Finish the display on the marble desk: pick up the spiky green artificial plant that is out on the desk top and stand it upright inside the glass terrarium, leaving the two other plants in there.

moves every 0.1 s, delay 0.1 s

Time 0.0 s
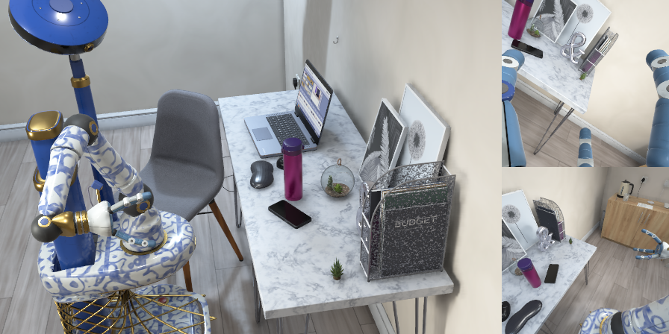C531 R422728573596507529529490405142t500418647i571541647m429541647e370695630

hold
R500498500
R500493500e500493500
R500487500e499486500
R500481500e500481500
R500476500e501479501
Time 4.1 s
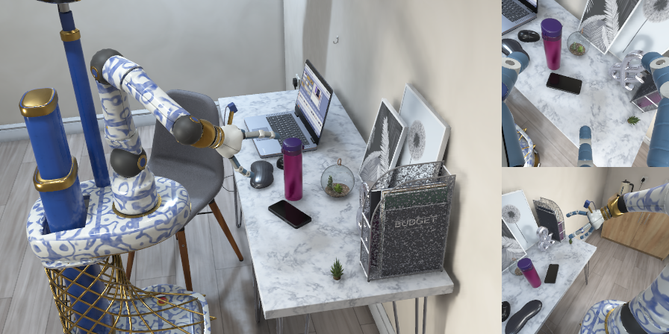C531 R498712625562556555552523418138t500423646i566538647m434538647e396653635

R547514528497498508500
R547516529497498509500
R547517529497498509500
R546518529497499508500
R545520530497499508500
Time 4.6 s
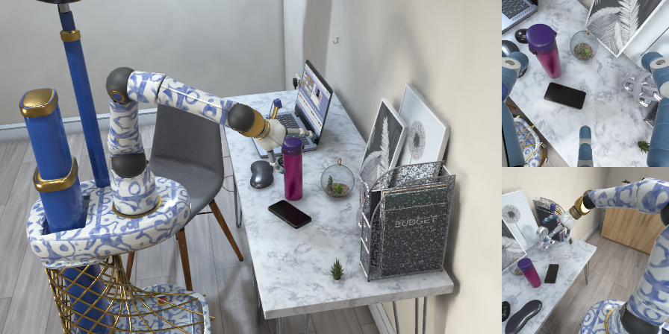C531 R522721642549568555552527419138t500423646i566538647m434538647e414661621

R543522530496498508500
R542524530495498508500
R541526530494499508500
R539528531494499509500
R536531531494499509500
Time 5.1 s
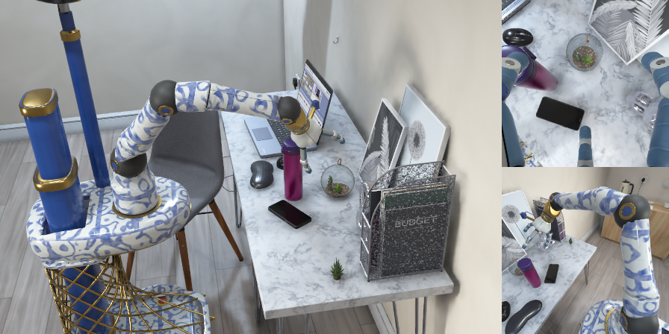C531 R543734659534579551552529420138t500423646i566538647m433538647e442673625

R531534529493499508500
R525535527493499507500
R520534523493499506500
R513530518494499505500
R508525514495499504500
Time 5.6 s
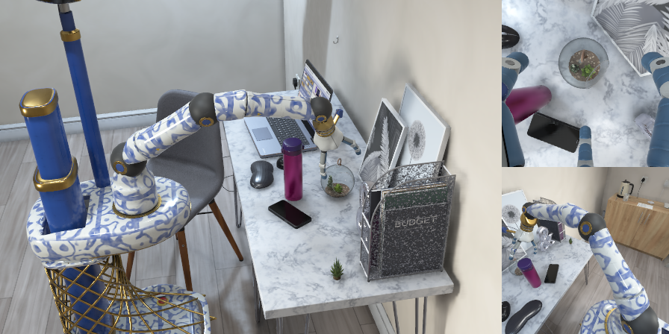C531 R555752673521588542550527418138t500423646i566538647m433538647e462689638

R504514507497500502500
R502505502
hold
hold
R500516504
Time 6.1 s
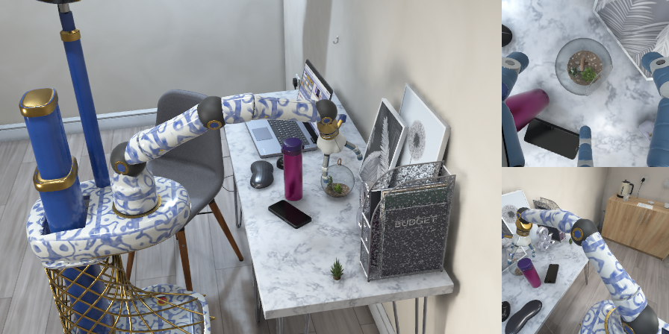C531 R556755675519590539550526417138t500423646i566538647m433538647e464691640

R501531508
R503534510e508513499
R503529509
R503526509500500500500
R504525509
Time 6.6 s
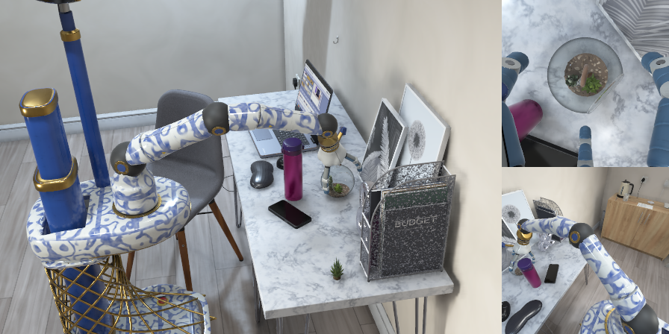C531 R557771680519590539550526417138t500423646i566538647m433538647e468698641

R504521507
R503516506
R501509504
hold
hold
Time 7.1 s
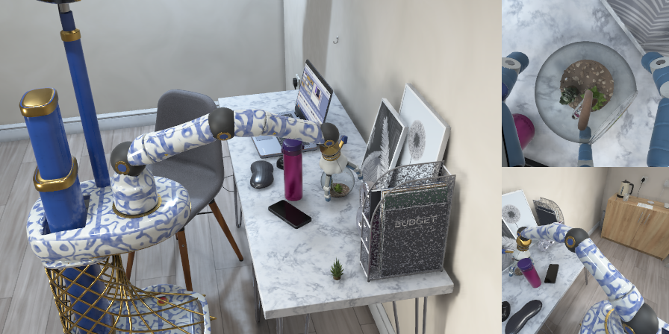C531 R559779683519590539550526417138t500423646i566538647m433538647e470702643

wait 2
Rt500507501i496498500m504498500
Rt500513501i491495500m509495500
Rt500512500i490494500m510494500
Ri491495499m509495499
Rt500504500i492495500m508495500
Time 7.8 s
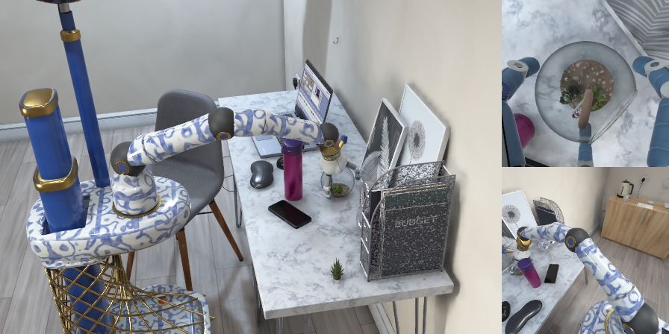C531 R559779683519590539550526417112t500436647i556532647m444532647e470702643

Rt500504500i496498500m504498500
Rt500501500i499499500m501499500
Rt500499501i492495501m508495501
Rt500504501i484491500m516491500
Rt500510501i480489500m520489500
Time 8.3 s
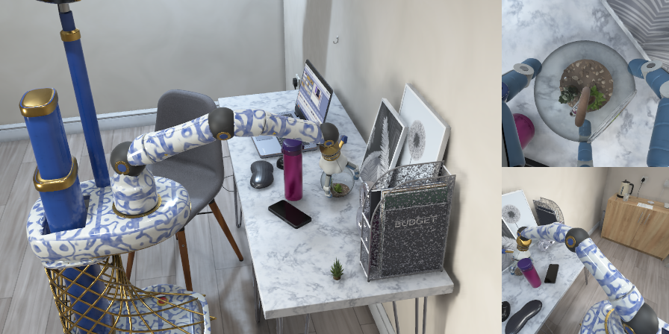C531 R559779683519590539550526417107t500436647i552529647m448529647e470702643

Rt500512501i482491500m518492500
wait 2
R500496498500504500500m517492499
R501492496500509500500i483491499
R500490493500513500500
R499493492499516500500
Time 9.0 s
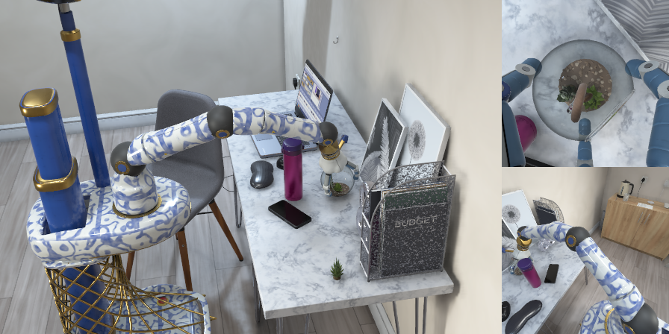C531 R559777681522590538542526413105t500437648i552529647m448529647e468698643

R499495491499517500500
R499497491500517500500
R499498490500517499500m516491499
R499498491500517499500
R499499492500518500500
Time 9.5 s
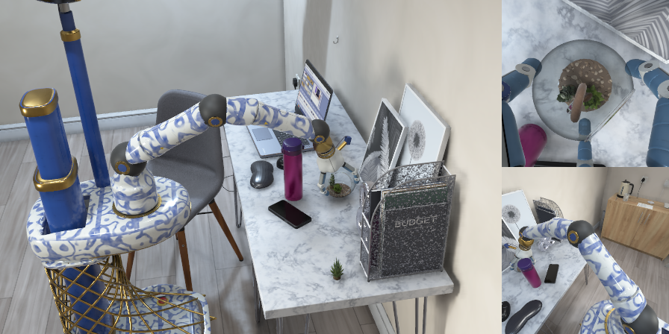C531 R559775676533590529513526404105t500437648i552529647m448528647e464689645

R499500491499518500500
R499502491499517500500
R499504492499516500500
R500506494500511500500
R500506497500506500500t500511500i484490499
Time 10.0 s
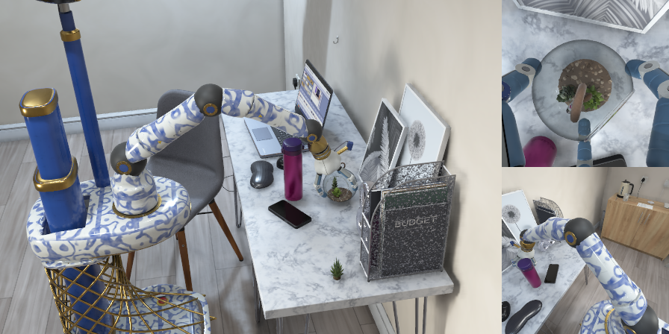C531 R559777672540590517482526405105t500437648i552529647m448528647e462686651

R500504498499503500500
hold
hold
hold
R499500500t500506500i492495500m508495500
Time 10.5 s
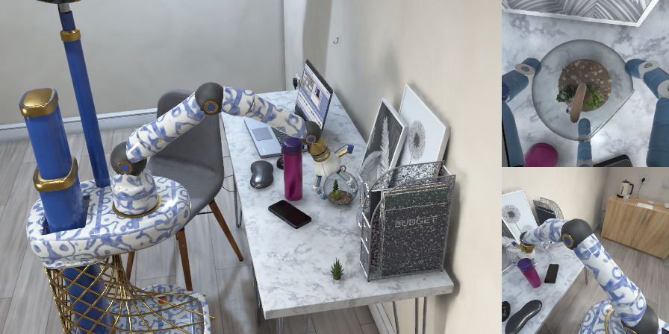C531 R559779671541590515478525406105t500436647i552528647m448528647e462686652

Rt500500501i500500501m500500501
Rt500499500i501501500m499501500
Rt500499500i501501500m499501500
Rt500498500i502501500m499501500
Rt500497500i502501500m498501500
